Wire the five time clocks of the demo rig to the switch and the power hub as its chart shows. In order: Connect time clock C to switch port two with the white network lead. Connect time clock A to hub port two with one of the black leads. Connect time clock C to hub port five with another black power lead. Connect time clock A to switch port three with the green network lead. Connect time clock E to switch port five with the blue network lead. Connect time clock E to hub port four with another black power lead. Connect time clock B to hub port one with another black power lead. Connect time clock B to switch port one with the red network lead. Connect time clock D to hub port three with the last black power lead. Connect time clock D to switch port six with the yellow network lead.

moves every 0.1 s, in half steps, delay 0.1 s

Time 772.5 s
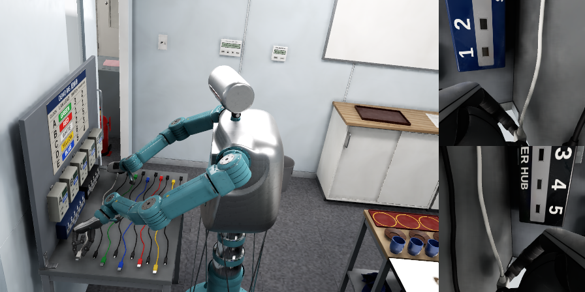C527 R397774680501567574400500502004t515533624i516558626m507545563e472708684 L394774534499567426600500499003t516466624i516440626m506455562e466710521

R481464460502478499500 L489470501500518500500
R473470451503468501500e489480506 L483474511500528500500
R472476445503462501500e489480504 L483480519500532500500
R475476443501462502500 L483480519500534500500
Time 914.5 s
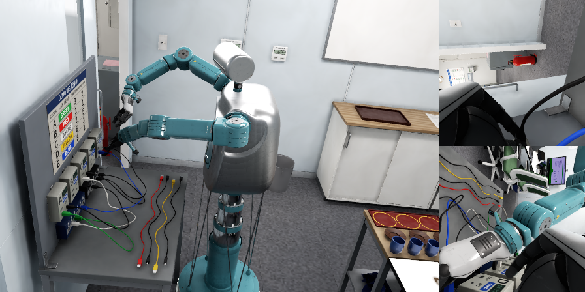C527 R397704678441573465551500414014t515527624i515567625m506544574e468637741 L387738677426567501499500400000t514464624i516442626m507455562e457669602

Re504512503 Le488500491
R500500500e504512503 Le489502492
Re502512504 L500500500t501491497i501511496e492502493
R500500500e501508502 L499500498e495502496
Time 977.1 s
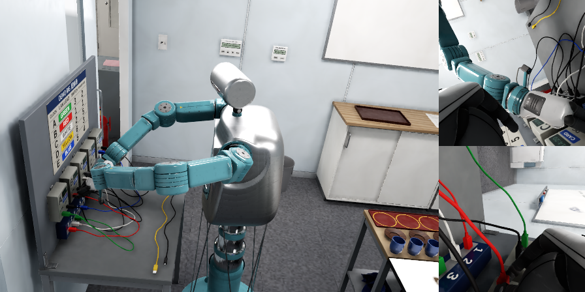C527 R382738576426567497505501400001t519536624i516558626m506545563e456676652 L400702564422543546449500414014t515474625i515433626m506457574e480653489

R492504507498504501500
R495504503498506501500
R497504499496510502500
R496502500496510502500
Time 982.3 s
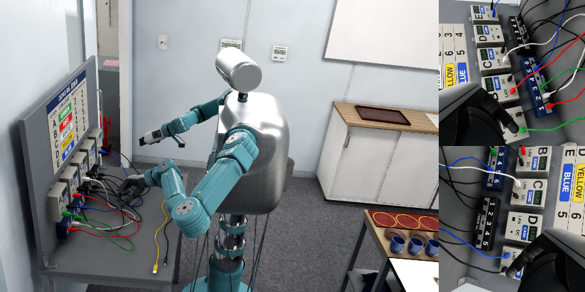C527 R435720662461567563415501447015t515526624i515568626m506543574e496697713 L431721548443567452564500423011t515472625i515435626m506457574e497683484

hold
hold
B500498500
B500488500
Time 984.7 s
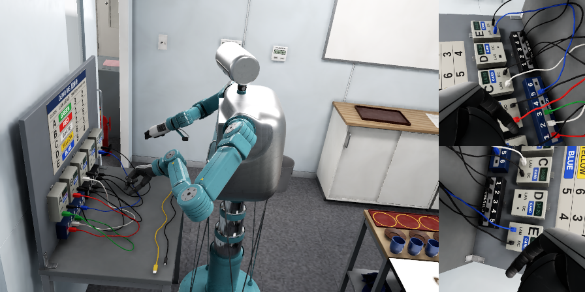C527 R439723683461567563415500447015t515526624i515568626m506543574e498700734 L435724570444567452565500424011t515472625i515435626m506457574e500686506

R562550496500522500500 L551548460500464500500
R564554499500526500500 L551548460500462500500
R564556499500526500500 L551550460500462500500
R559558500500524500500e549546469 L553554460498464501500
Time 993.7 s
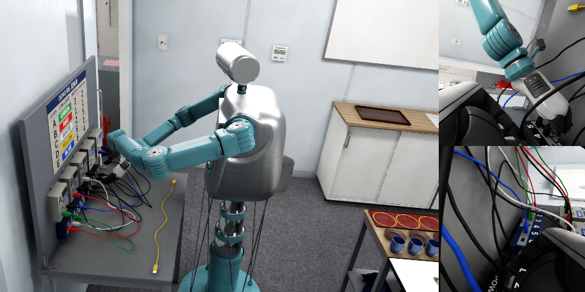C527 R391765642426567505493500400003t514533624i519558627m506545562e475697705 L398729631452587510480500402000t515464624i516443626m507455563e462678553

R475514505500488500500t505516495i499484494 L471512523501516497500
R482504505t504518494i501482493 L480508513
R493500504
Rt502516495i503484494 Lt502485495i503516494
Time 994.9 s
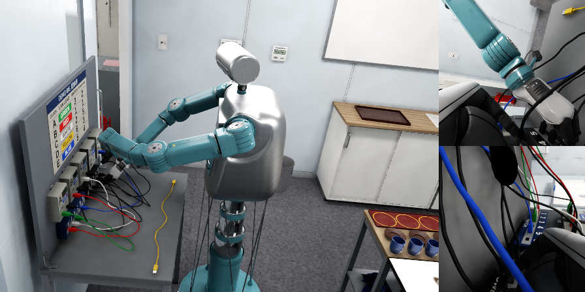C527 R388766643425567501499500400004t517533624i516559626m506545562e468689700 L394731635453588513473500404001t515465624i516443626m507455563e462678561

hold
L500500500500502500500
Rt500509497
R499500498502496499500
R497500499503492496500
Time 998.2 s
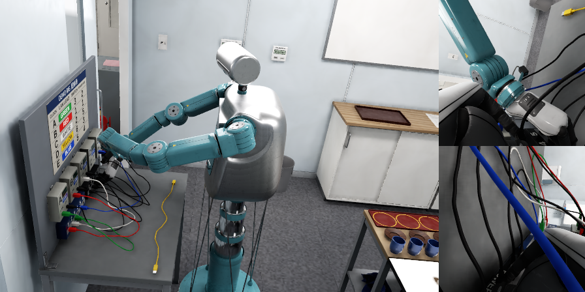C527 R382766642428569494518510402001t521535624i516558626m507545562e466688683 L395731635453587514472500404001t515465624i516443626m507455563e462679562

R486500508e510518481
Re494494510
R492502507498506501500
R499500503494510501500
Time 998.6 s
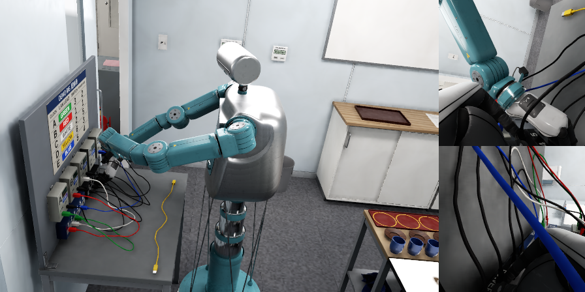C527 R382767643428569494517509402001t521535624i516558626m507545562e467689682 L395731635453587514472500404001t515465624i516443626m507455563e462679562

R500498500492512502500
R500498500491512500500
R498498501496508500500
R498500501498504501500
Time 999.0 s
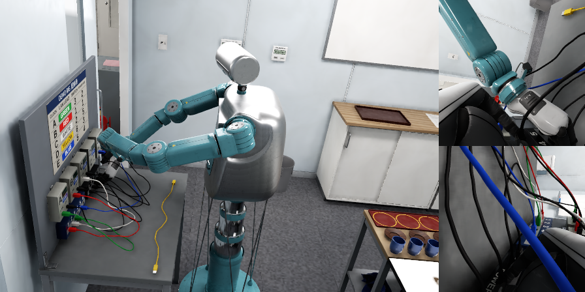C527 R383766643428569496510504401002t520535624i516558626m507545562e466687689 L394731635454588514472500404001t515465624i516443626m507455563e461679562

hold
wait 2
Rt502536482i508462478
Rt501528488i506470485
Rt500510497i502489497
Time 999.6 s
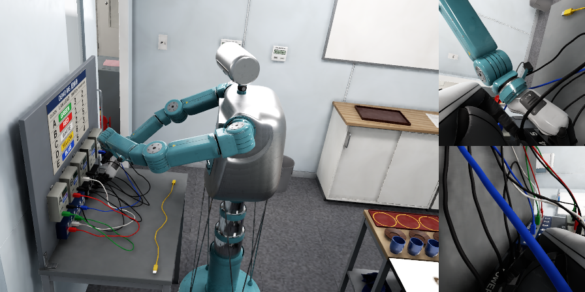C527 R383766642427569496509504401002t520535624i516558626m507545562e466687689 L394731634454588514472500404001t515465624i516443626m507455563e462679562

R500500500t500499500i500501500
R501498502i500501500
Rt500499499i500501499
R503498501t500498499i500501499
R509494500t499495500i499505499m500500502
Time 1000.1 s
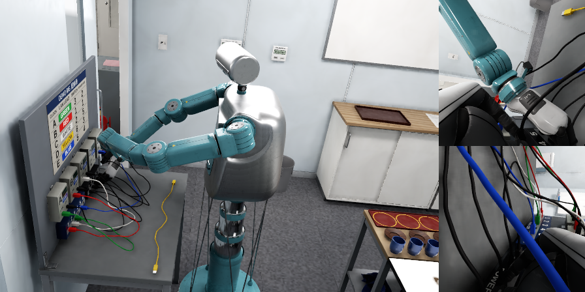C527 R383766643427568496509504400006t520533624i516561626m507545562e466687690 L394731635454588514472500404001t515465624i516443626m507455563e462679562

R522484499t497493500i499508499
R537472500t497496501i500505500m500499507
R553452501t497498501m500499504
R566436500500498500500i500499500m500499507
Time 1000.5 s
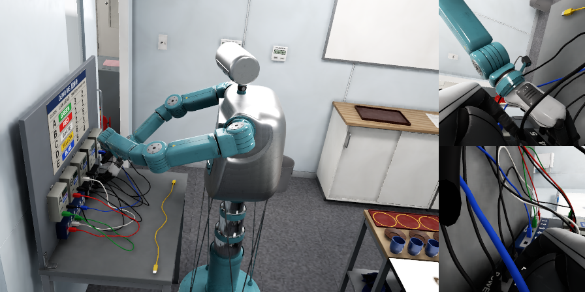C527 R387763643427568497509504400015t518527624i515568625m507544566e465683699 L394731635454588514472500404001t515465624i516443626m507455563e462679562

R571426496499492503500m500500505
R569424492497488504500t499501500m500500505
R566422496496486505500
R559418504496484505500 L501500502
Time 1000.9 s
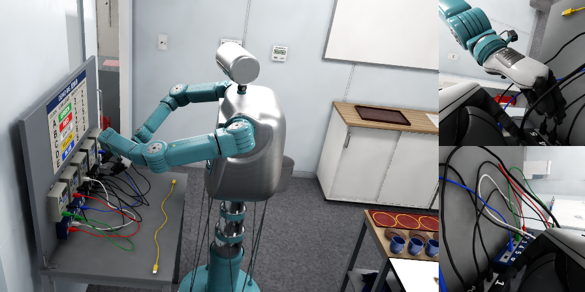C527 R401748642426567493513504401014t516526625i515567625m507543573e468675718 L394731635454588514472500404001t515465624i516443626m507455563e462679562

R543416524497484506500 L507502508499496503500
R524418544497482506500 L513504516502492508500e500498484
R495422553496482505500 L512504521503488514500
R467426552496482505500 L507502521502486517500
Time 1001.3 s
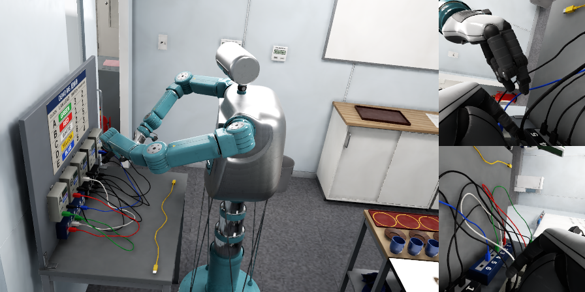C527 R411729646424563483524503403013t515527625i515567625m507543574e473662731 L395732636451586513475500403001t515465624i516443626m507455563e462679560

R447436540496482505500 L504502520503484519500
R437444527496484505500 L503500519504484520500
R442454518497488504500 L506500519504484520500t501489497i502511497
R448458510497494504500 L511506524502486520500t501487496i502512496
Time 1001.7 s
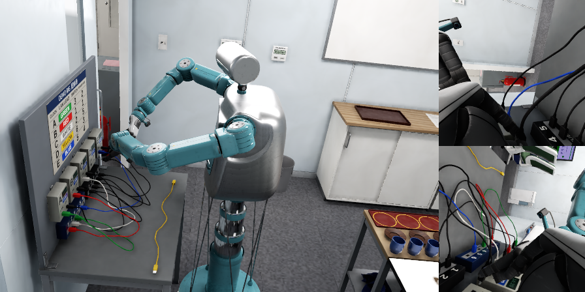C527 R402716655425559471536501407011t515527625i516563625m507543574e473646730 L395731640439579508486500401001t515465624i516443626m507455563e462678557

R471482509 L500506521501484522500t501489497i502511497
L494510519500484521500t501491497i501509497
R498500501 L486520517500490513500i501510496
R500500500500500500500 L477530517t501489497i502512496
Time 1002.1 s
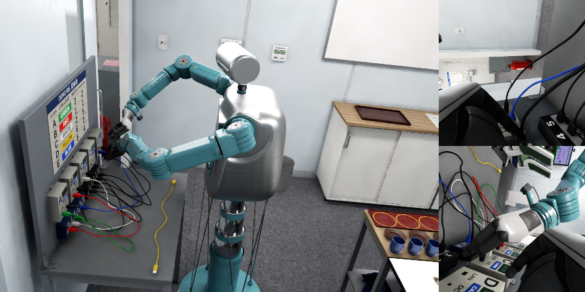C527 R395710657425558469539500408013t515527625i515566625m507544574e471643727 L396733644427569502497500400000t515464624i516442626m507455563e464685559

L471528514t501491497i501509497
L470518507t501490497i501510497
L471508502t501488496i502512496
R500500500 L477504499t501491497i501509497
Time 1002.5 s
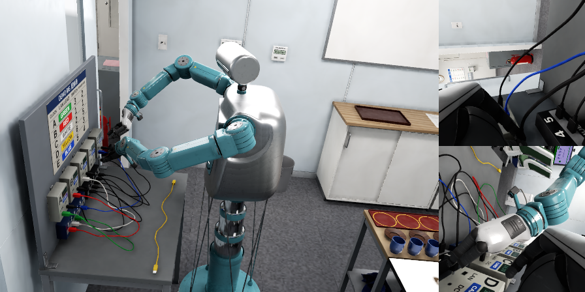C527 R395710657425558469539500408013t515527625i515566625m507544574e471643727 L390738647426567501499500400001t515464624i516442626m507455563e464685567

hold
hold
L500500500
hold
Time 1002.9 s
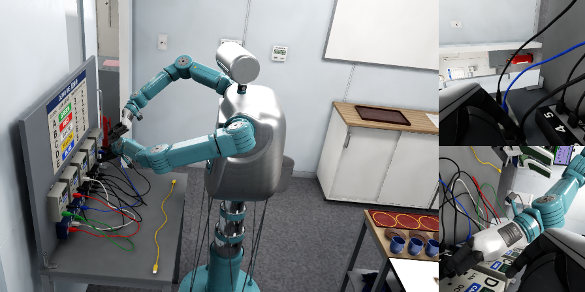C527 R395710657425558469539500408013t515527625i515566625m507544574e471643727 L387738647426567501498500400001t515464624i516442626m507455563e464684569

hold
L498500501503502496500
L496498500506504494500
L493496499
L495498498
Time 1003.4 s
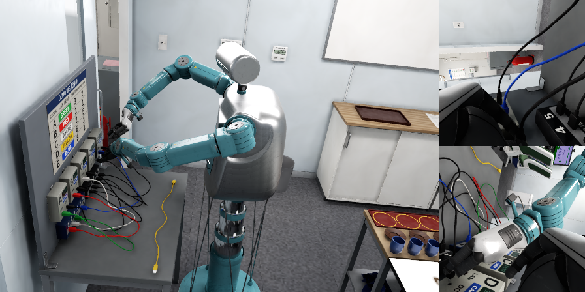C527 R395710657425558469539500408013t515527625i515566625m507544574e471643727 L387738647427569504497503400001t515464624i516442626m507455563e463682569

L495500498
L493500499500502500500
L493500499500504500500
L492500498500504500500
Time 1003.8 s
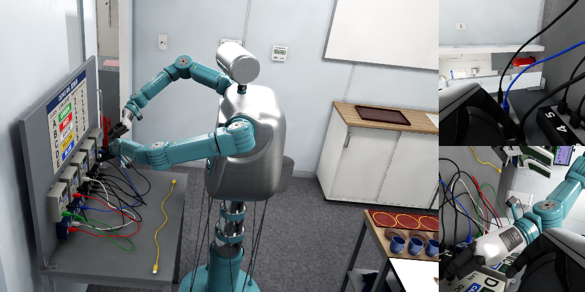C527 R395710657425558469539500408013t515527625i515566625m507544574e471643727 L386738647428569505496503400001t515464624i516442626m507455563e463681570

Lt501490497i502511497
Lt501488497i502513496
Lt501486496i503515495
Lt501485495i503516494
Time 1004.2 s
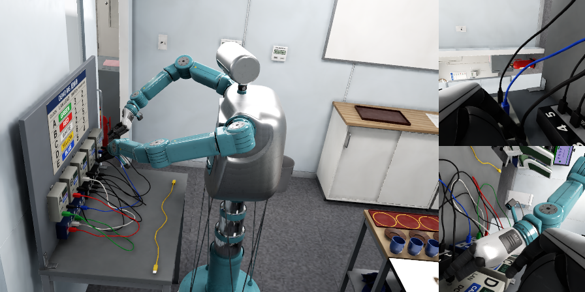C527 R395710657424558469539500408013t515527625i515566625m507544574e471643727 L385738647428569506494503400000t516464624i516442626m507455563e462680571

Lt501480492i503521491
L492500498493506499500t502470486i505531484m500500501
L489498497488512500500t503468484i506533482
L487498498491510500500t503468484
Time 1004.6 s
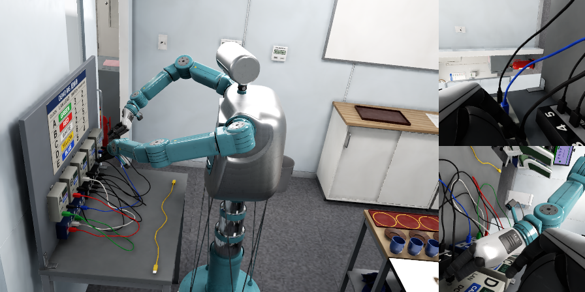C527 R395710657424558469539500408013t515527625i515566625m507544574e471643727 L385738647428569506491500400000t516463624i516443626m507455563e462679572

L485500497496508500500
L484500495i507534482m500500499
L485500493
L484498491
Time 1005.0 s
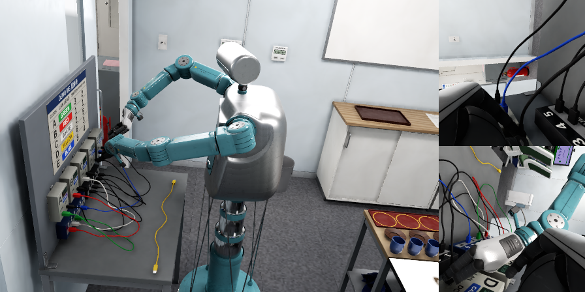C527 R396710657424557469539500408013t515527625i515566625m507544574e471643727 L384738647429570508486497401000t519462624i516442626m507455563e463680575

L484498491t499470485
L483500493
L482504496
L481504494t500471485i507535481
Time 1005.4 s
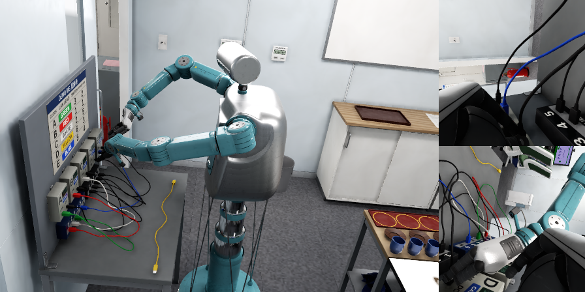C527 R396710657424557469539500408013t515527625i515566625m507544574e471643727 L383737647429570508486497401000t519461623i516442626m507455563e463680575

L482504492
L484502491
hold
L487500493501494502500
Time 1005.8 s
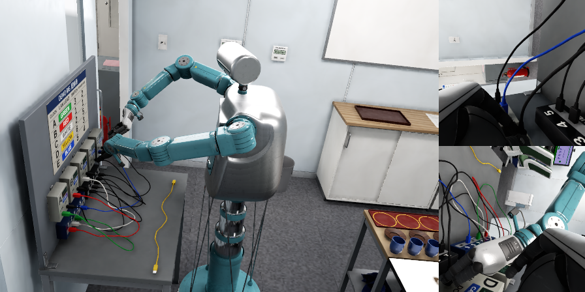C527 R396710657424557469539500408013t515527625i515566625m507544574e471643727 L383738647429570508486497401000t521461623i516442626m507455563e463680576

L493502495504490503500
L494502497505486502500e492484489
L495502498507486501500
hold
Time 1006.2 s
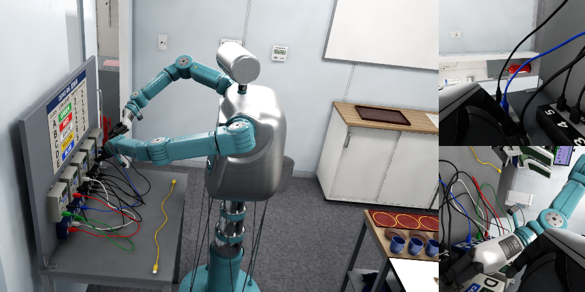C527 R395710657424557469539500408013t515527625i515566625m507544574e471643727 L383738647428570506491499400000t520461623i516442626m507455563e462679575

hold
hold
L497502495
L500502496
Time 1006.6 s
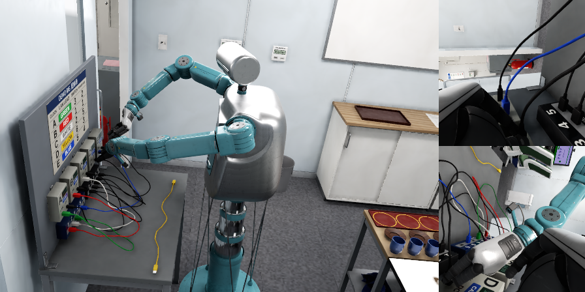C527 R395710657424557469539500408013t515527625i515566625m507544574e471643727 L383738647428570505494501400000t520462623i516442626m507455563e462677574

L501502497
hold
L501500497t502470485
Lt501476489i505529486
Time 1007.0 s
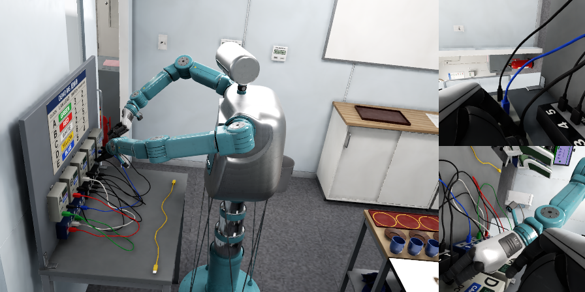C527 R395710657425558469539500408013t515527625i515566625m507544574e471643727 L384738647428569505494501400000t518462623i516442626m507455563e461677573

Lt501483494i504522491m500499499
Lt501486495i503518493
Lt502484494i504519492
L494500497496508500500t502481493i504520492
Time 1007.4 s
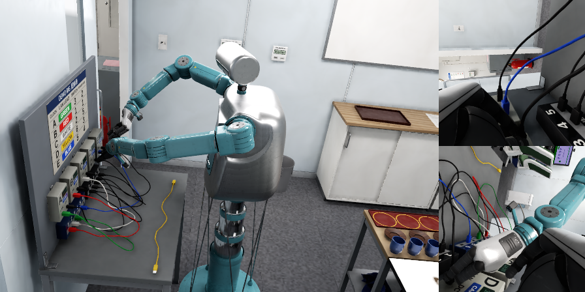C527 R395710657425558469539500408013t515527625i515566625m507544574e471643727 L384738647428569505494501400000t518463624i516442626m507454562e461677573

L489500497491516500500m500501501
L490500499491516500500t501479491i501523490
L489502497494510501500t501475489i500527487
L488502495t501472487i502530485
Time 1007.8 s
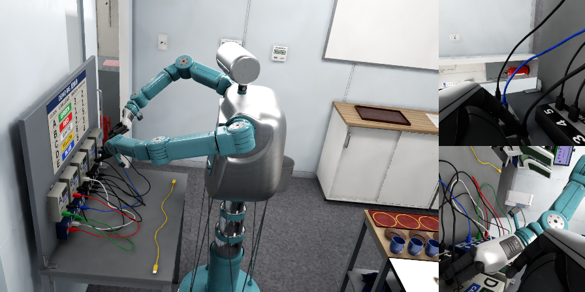C527 R395710657424557469539500408013t515527625i515566625m507544574e471643727 L383738647429570508486497401000t520463624i519442626m507455562e462679575

L487502493t502469485i506533483
L487498493t502466482i507536480
Lt503463479i508539476
L486500496
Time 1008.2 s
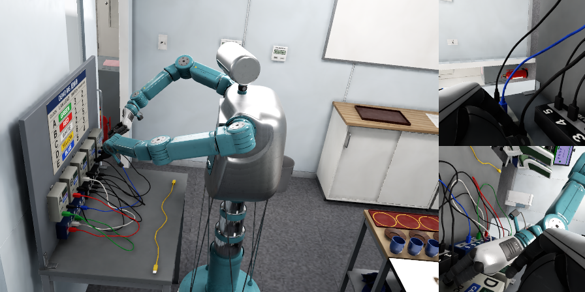C527 R396710657424557469539500408013t515527625i515566625m507544574e471643727 L382738647429570509484496401000t521462623i516442626m507455563e463680576

L487502498
L489504497
L488504495
L489504492
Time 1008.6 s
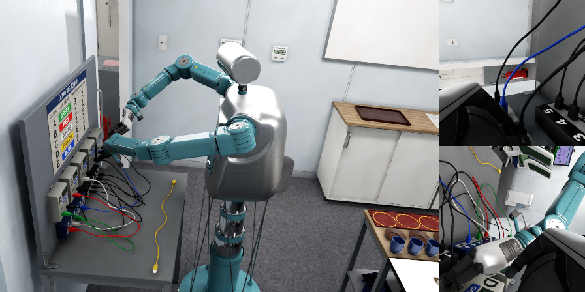C527 R396710657424557469539500408013t515527625i515566625m507544574e471643727 L382738647429570509484496401000t522461623i516443626m507455563e463680577

L489502492
L490502494501494502500
L492502498503490501500
L493502499505488502500
